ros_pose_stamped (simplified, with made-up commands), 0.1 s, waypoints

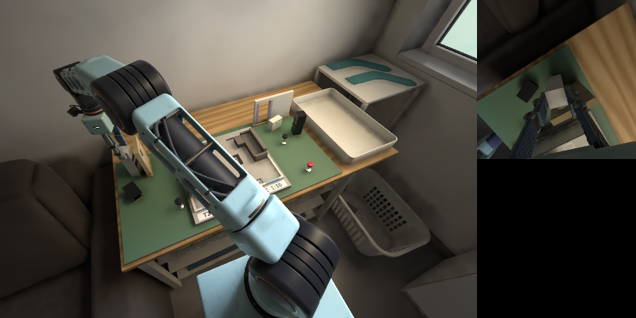R 608 325 162, -1 0 -100, 98 -22 -1, 36. Base. Camera -9 108 730, 58 -22 -78, -36 -93 0
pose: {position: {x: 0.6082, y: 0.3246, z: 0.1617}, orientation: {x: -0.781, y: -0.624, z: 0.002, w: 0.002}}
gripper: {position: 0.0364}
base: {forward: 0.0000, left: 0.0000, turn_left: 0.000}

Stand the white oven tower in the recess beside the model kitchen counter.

pose: {position: {x: 0.6082, y: 0.3246, z: 0.1618}, orientation: {x: -0.780, y: -0.626, z: 0.002, w: 0.003}}
gripper: {position: 0.0002}
base: {forward: 0.0003, left: -0.0002, turn_left: 0.000}
